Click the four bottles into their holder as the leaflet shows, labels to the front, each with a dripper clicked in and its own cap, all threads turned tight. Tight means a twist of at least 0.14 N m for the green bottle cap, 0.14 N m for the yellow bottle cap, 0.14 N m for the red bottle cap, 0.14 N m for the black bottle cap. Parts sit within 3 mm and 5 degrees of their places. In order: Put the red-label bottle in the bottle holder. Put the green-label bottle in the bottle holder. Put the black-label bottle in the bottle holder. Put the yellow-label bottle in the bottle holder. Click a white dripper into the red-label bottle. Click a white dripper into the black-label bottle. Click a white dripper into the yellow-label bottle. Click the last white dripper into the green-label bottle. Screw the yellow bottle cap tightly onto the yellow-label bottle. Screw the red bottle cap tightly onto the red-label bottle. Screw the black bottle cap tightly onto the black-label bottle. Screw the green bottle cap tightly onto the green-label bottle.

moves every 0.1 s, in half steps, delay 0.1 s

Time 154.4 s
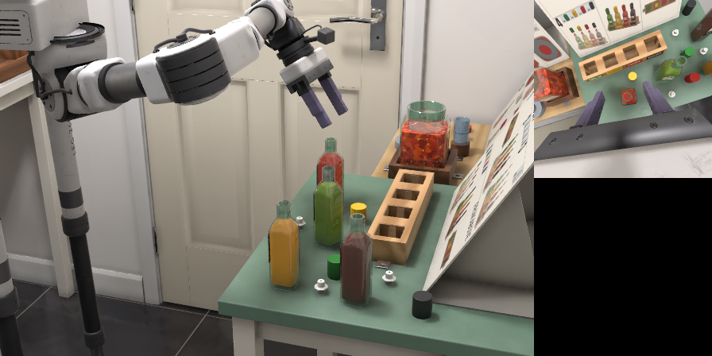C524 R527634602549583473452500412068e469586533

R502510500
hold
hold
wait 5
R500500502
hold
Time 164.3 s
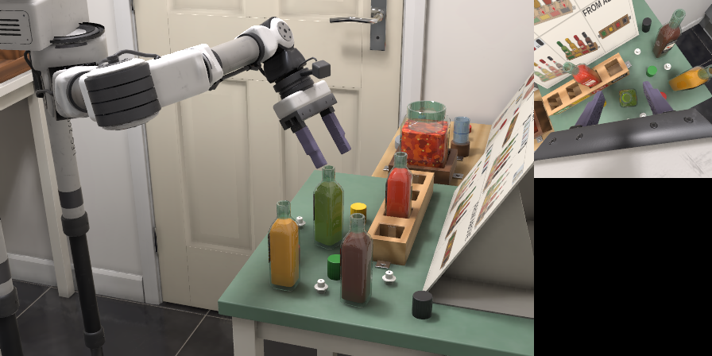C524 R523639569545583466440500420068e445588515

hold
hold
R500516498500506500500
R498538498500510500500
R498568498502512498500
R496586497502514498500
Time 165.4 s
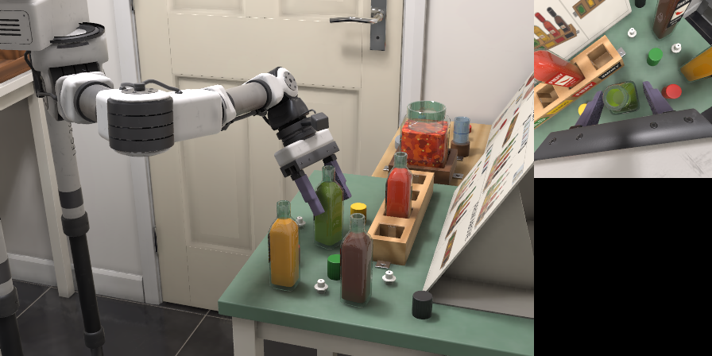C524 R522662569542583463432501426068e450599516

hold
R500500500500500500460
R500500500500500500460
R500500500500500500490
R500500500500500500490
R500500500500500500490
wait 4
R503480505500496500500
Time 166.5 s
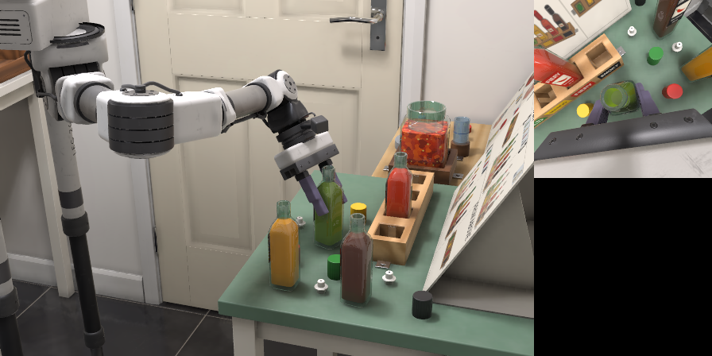C524 R522663569542583463432501427044e450600516

R508462511500494500500
R526446530500490500500
R545442551498486500500
R562450572498484500500
R570462582500484500500
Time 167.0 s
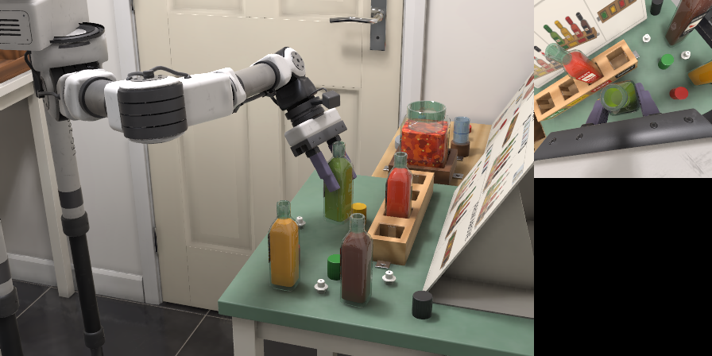C524 R529652576544583466439500421044e455595519

R576472585500482500500
R580476583500482500500
R582480583500482498500
R582484583500482498500
R582488583500482498500
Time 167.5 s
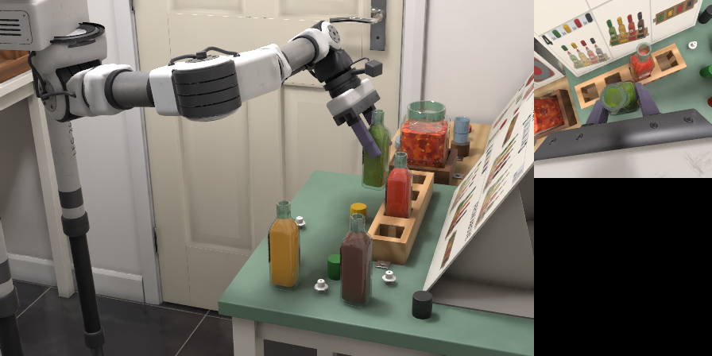C524 R550646597549583473451500413044e473593535

R583494581500482500500
R573506568500484500500
R557516549500486498500
R537518524500490498500
R517512509500492498500
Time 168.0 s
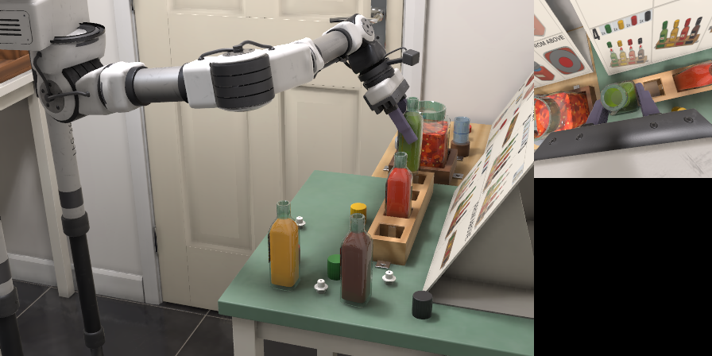C524 R568648614552583480464500407044e486596552

R504506501
R500502498
hold
hold
hold
R498504498
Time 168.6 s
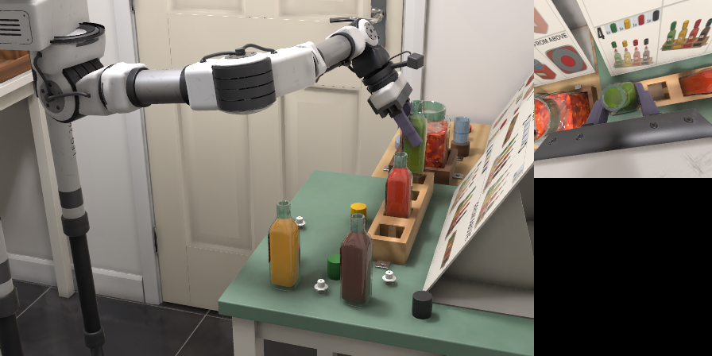C524 R569649615553583481466500406044e487597553

R501516496
R501530496
R500540498
R500546500
R500550500
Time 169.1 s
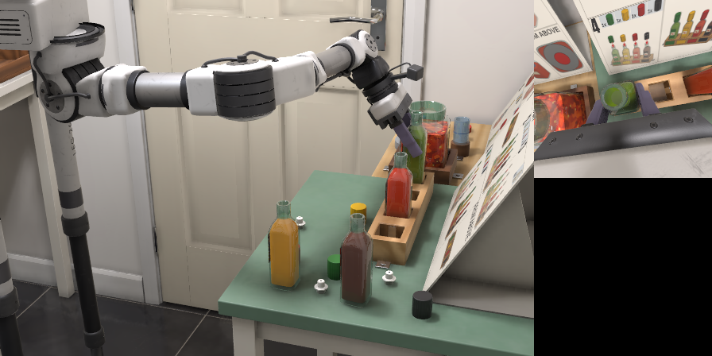C524 R569656614553583481466500406044e487600552

R498544500
R498536500
R498538498
R498534500
R498532498
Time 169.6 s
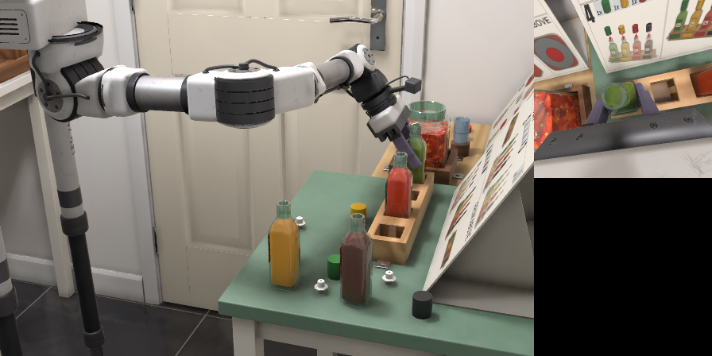C524 R569661614555582481467500406044e487604552

R498530498501502504500
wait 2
R498520498
R498512498
R498502498
R498496498
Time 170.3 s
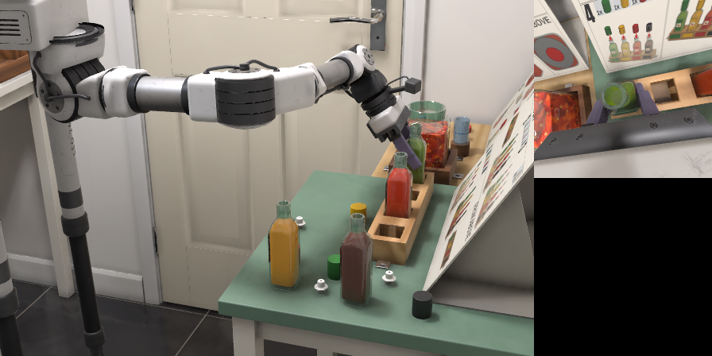C524 R569661614554582481467500406044e487603552

R498494498
hold
hold
R500498498500502502514
R500500498
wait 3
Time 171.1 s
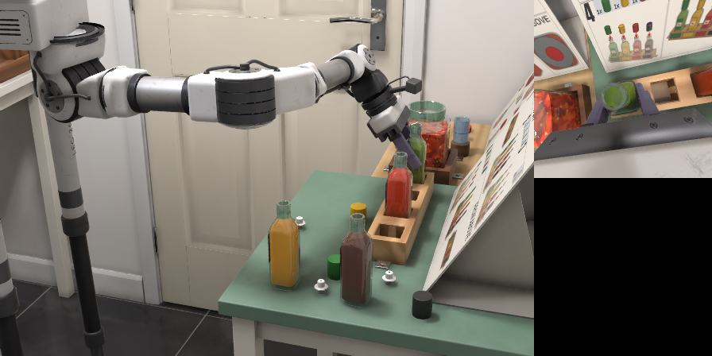C524 R569661614554582481467500406044e487603552

hold
hold
hold
hold
R489486504
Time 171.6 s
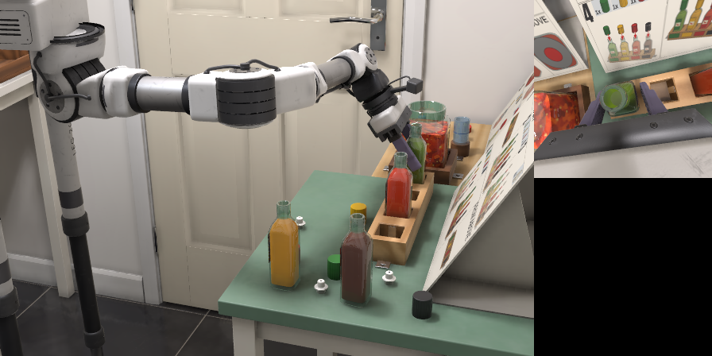C524 R569661614553583481466500406058e487603552

R476466509
R460442510500502500500
R448426510
R443428499500502500500
R444440479500502500500
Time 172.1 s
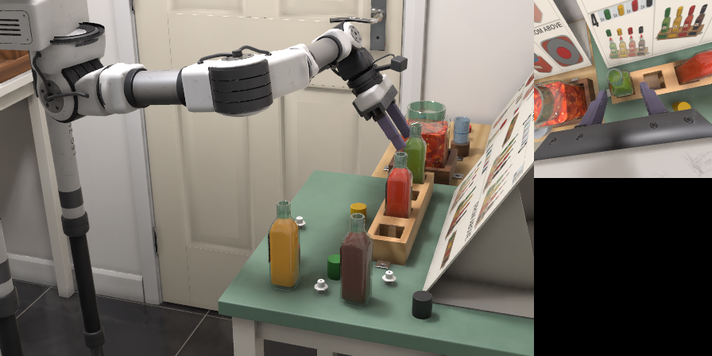C524 R561649616553583480465500406058e485597550

R451458450500504500500
R457470425500504500500
R462480405500504500500
R467486396
R472492393500502500500
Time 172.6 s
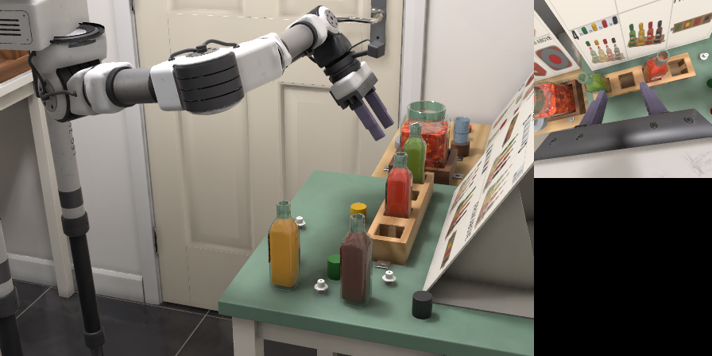C524 R549639599553582479463500407058e474591536

R476492393500504500500
R476494393
R476494393500502500510
R476494391500502500500
R476492391498504500500
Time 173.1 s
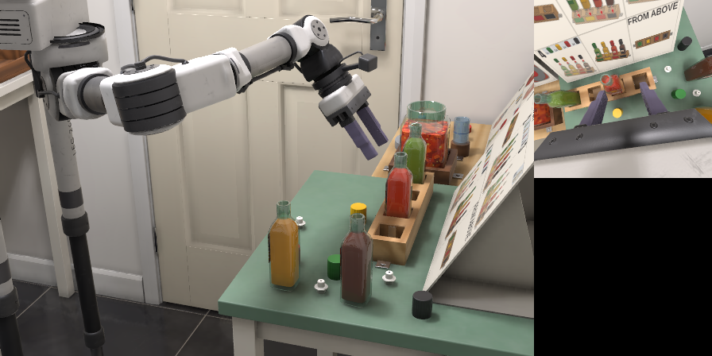C524 R542637572553582478461501408058e454592519

R476492393
R476490393500502498500
R476490391500504498500
R476492393
R474496395
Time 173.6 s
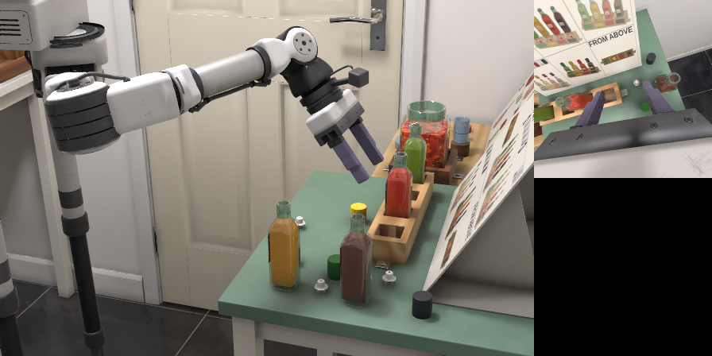C524 R536635544553581476458501409068e432595509

R473500397500504500500
R479510412
R485522437498504500500
R491524464
R496518485
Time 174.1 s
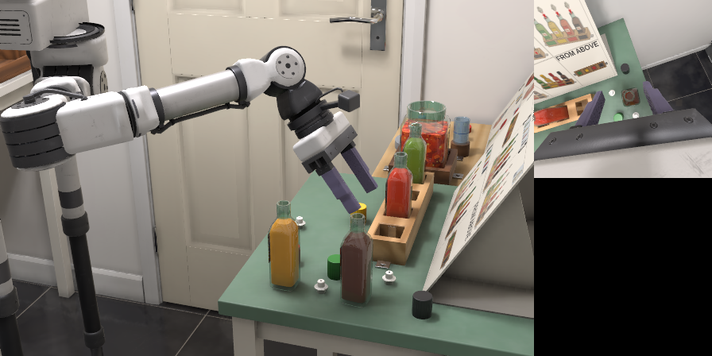C524 R530638523553581475456501410068e417599505

R498510498
hold
R500500500
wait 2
R502518500500500498500
R502538500
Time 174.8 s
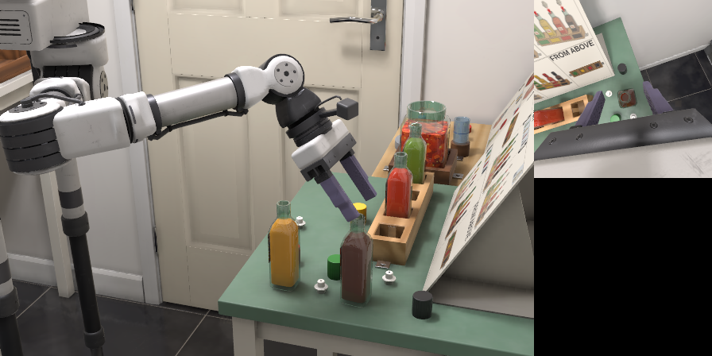C524 R530639522553581474456501410068e416600505

R502568500500498498500
R504584499
R502586500500498500500
R500572500500498500460
R500548502500498500460
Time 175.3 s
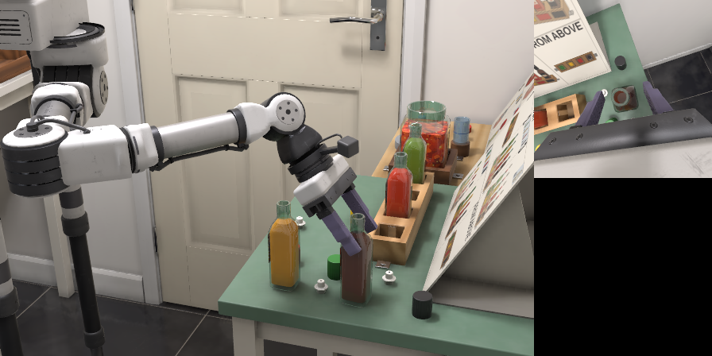C524 R531656522554580475457501410068e415610504

R500526500500500500460
hold
R500502500500500500460
R500500500500500500460
R500500500500500500490
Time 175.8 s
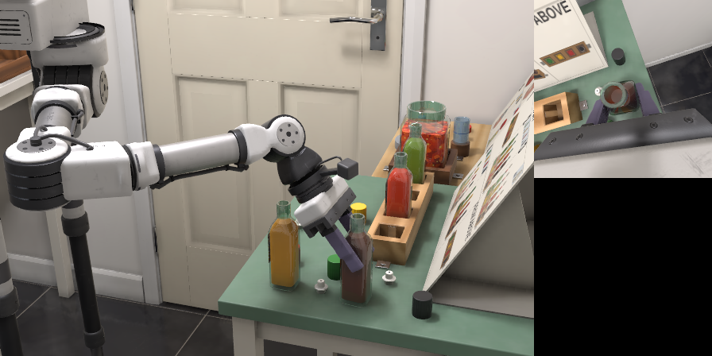C524 R531662522554580475457501410044e415613504

R500500500500500500490
R500500500500500500490
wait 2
R500482502
R503464509
R510448524500498500500
R518444541500496500500
R528452565500494498500e545470507
